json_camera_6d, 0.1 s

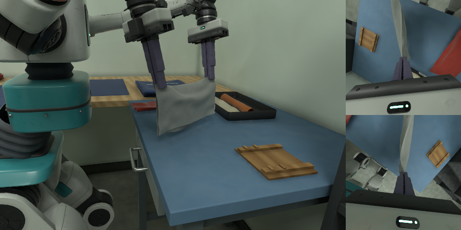R -33 -79 579, 21 95 23, 73 0 -68, 2. L 121 -128 748, 7 99 8, -73 -1 69, 2. Base. Camera 1087, 3 -95 -31
{"right": {"position": [-0.033, -0.079, 0.579], "rotation": [0.646, -0.314, 0.696, 0.734, 0.005, -0.679], "gripper": 0.002}, "left": {"position": [0.121, -0.128, 0.748], "rotation": [-0.683, 0.106, -0.723, -0.727, -0.006, 0.687], "gripper": 0.002}, "base": [0.000, 0.000, 0.000]}

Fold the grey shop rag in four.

{"right": {"position": [-0.039, -0.081, 0.587], "rotation": [0.729, -0.282, 0.624, 0.652, 0.006, -0.758], "gripper": 0.000}, "left": {"position": [0.130, -0.124, 0.738], "rotation": [-0.763, 0.092, -0.640, -0.643, -0.001, 0.766], "gripper": 0.000}, "base": [0.000, 0.000, 0.000]}
